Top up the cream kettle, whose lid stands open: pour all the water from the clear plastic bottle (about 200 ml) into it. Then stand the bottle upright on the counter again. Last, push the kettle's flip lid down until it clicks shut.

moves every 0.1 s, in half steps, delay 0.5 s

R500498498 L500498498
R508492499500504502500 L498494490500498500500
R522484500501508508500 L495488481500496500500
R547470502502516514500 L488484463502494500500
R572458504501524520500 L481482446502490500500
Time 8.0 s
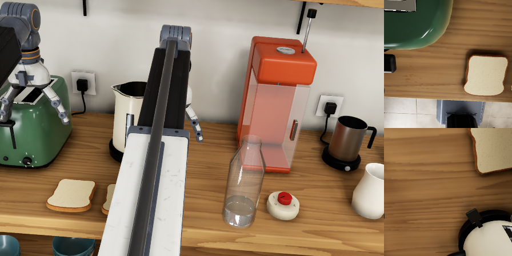C529 R494622450501600500400501501126t500425646i512574647m488574647e493565424 L408616450499600499600501498126t500575645i512426647m488426647e408561426

R586448504502528524500 L474484431502486500500
R591446501502530526500 L468486428502486502500
R593446497500530526500 L457490438500490500500
R592450493500530526500 L448492458
R589454487500530526500 L452496478
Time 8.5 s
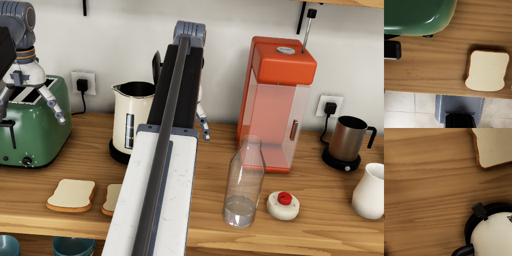C529 R500618451494600501401494509126t500425646i512574647m488574647e499563425 L406614446500600500600500502126t500575645i512426647m488426647e407560423

R586458482498530527500 L465498487496502501500
R582464478498530527500 L481500493
R577470475496530527500
R570478468497528529500
R565484465495528529500
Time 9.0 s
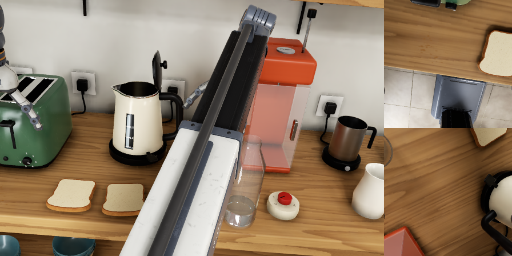C529 R523605451472596507411472535126t500425646i512574647m488574647e530554424 L396612431500600501599500510126t500575645i512426647m488426647e399558407

R559492462495528529500
R550500459492526528500
R543506454490526528500
R539510455491526530500
R533516454491524530500
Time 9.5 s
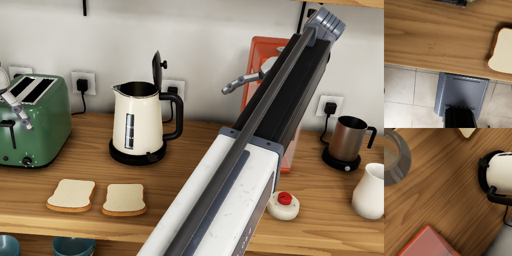C529 R543598445452587514432453557126t500425646i512574647m488574647e557551416 L392613431500600499600501509126t500575645i512426647m488426647e395559407

R527522453491524530500
R520526452489524530500
R517530453489524530500
R513534453489522530500
R509536456487522531500
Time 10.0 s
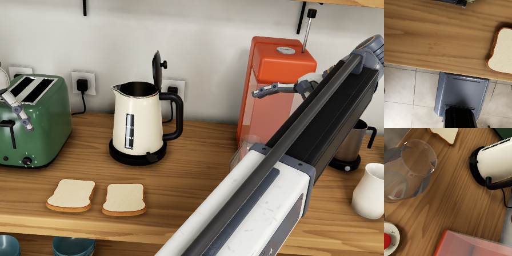C529 R554599435436573522462444573126t500425646i512574647m488574647e577558403 L393613431500600499600501509126t500575645i512426647m488426647e395559407

R505536457487522533500
R503538459487522533500
R500538462487520531500
R496538466487520531500
R495536470487520533500
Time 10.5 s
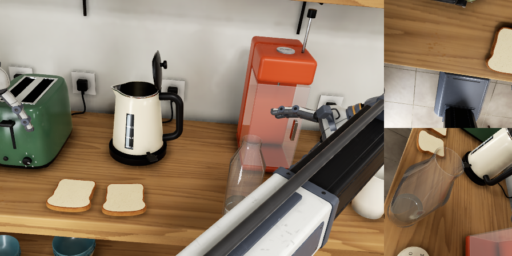C529 R559607423424557531493446584126t500425646i512574647m488574647e587573388 L393613431499600499600501509126t500575645i512426647m488426647e395559407

R493534473487518533500
R494532477487518533500
R493530481485520533500
R490528486485520533500
R488524490487518533500
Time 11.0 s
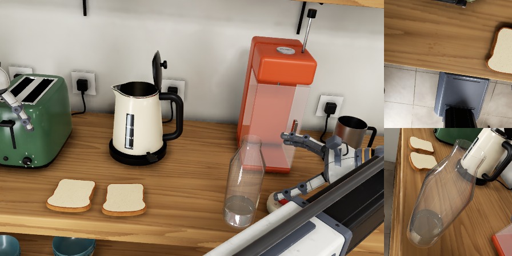C529 R559617414417538541524458588126t500425646i512574647m488574647e590591374 L393613431499600499600501509126t500575645i512426647m488426647e395559407

R489520496487518531500
R488514498488518528500
R488510500490516524500
R490506502493512519500
R496500501496506511500
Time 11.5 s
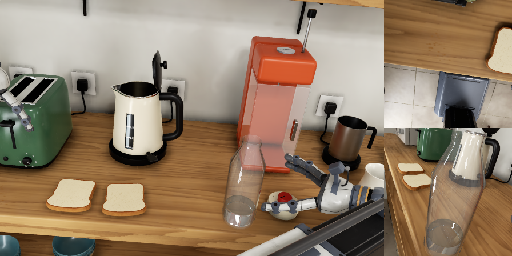C529 R557625410417519552549480585126t500425646i512574647m488574647e588608364 L393613430499600499600501509126t500575645i512426647m488426647e395559407

R498498500499502504500
hold
hold
hold
hold
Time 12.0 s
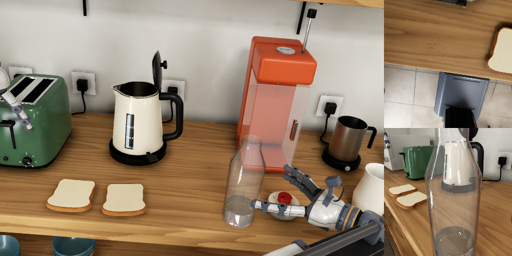C529 R555628410422506562562499579126t500425646i512574647m488574647e583618358 L393613430499600499600501509126t500575645i512426647m488426647e395559407

L498496498
R497496496 L497494496
R497494496
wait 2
R498500498t500501500i500499500m500499500
R497508505t500509500i500491500m500491500
R492518511t500512500i500488500m500488500
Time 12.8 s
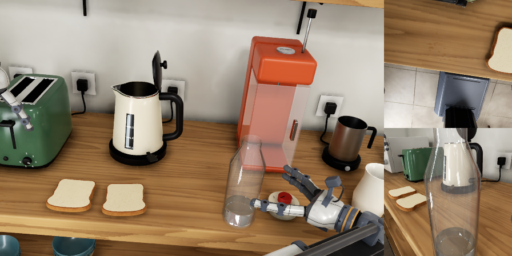C529 R555628410422505562562500578126t500425646i512574647m488574647e582619358 L392612430499600499600501509126t500575645i512426647m488426647e395558407

R480528524t500511500i500489500m500489500
R469536532t500505500i500501500m500501500
R459536537t500506502i500495501m500495501
R454532540t500497499i500497499m500497499
R455522536t500500499i500497499m500497499
R460514531t500501499i500499499m500499499
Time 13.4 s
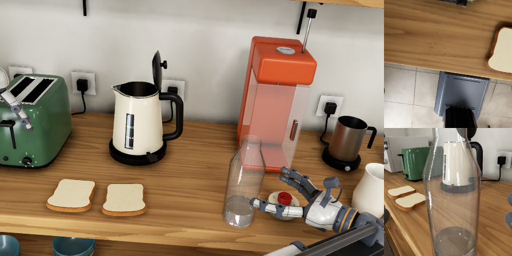C529 R554630412422505562562500578115t500433646i512565647m488565647e582620359 L392612430499600499600501509126t500575645i512426647m488426647e395558407

R471504521t500515501i500490501m500490501
R480500513t500502500i500499500m500499500
hold
R496498501
R500498498
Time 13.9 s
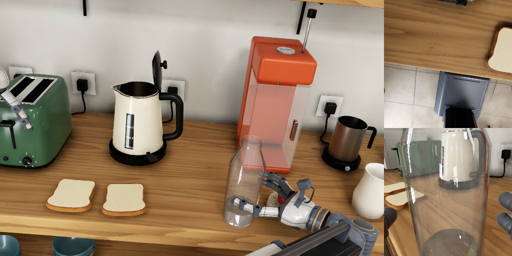C529 R544639421422505562562500579104t500438646i512559647m488559647e574627367 L392612430499600499600501509126t500575645i512426647m488426647e395558407

hold
Rt500503500i500496500m500496500
Rt500510500i500488500m500488500
Rt500510500i500488500m500488500
Rt500509500i500488500m500488500
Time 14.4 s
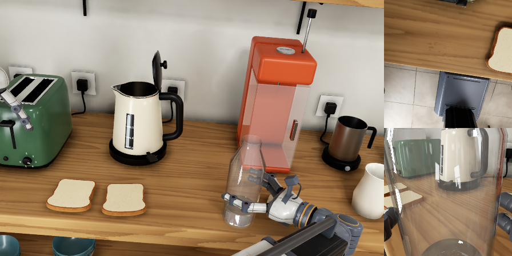C529 R540640425422505562562500578099t500441646i512558647m488558647e570628370 L392612430499600499600501509126t500575645i512426647m488426647e395558407

Rt500506500i500488500m500488500
Rt500505500i500501500m500501500
Rt500501500i500496500m500496500
Rt500517499i500486499m500486499
Rt500530495i500473496m500473496
Rt500534494i500472495m500472495
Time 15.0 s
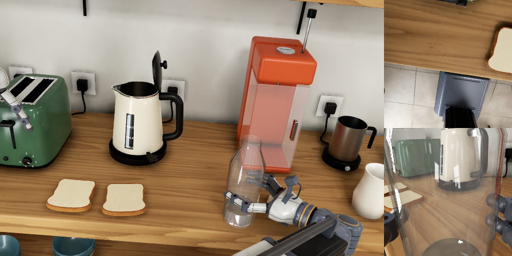C529 R540640425422505562562500578076t500452646i512545647m488545647e570628370 L392612430499600499600501509126t500575645i512426647m488426647e395558407

R500496498t500537491i500468493m500468493
R500484498t500537491
R500468498498500502500
R492448499495500505500
R478438504487500510500
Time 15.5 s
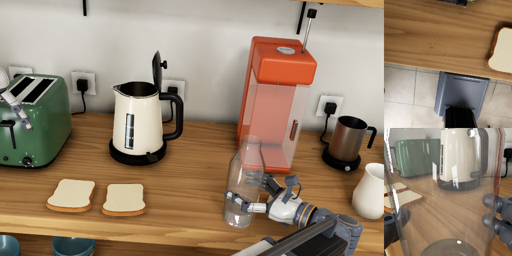C529 R540640425422505562562500578072t500453646i512542647m488542647e570628370 L392612430499600499600501509126t500575645i512426647m488426647e395558407

R447440513480500515500
R420450519475502520500
R400460523475502522500
R396468523475502522500
R394472522475500520500
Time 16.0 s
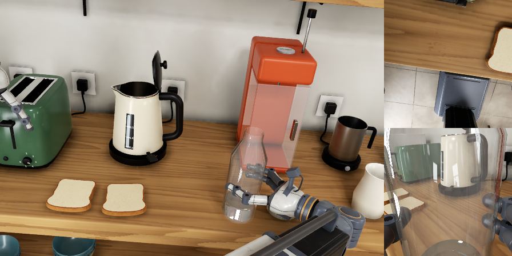C529 R539633425422505562562504578071t500454645i512542647m488542647e570624370 L392612430499600499600501509126t500575645i512426647m488426647e395558407

R394472522475500520500
R394472520475502520500
R393472518475502520500
R393474518475500522500
R394474520473500523500
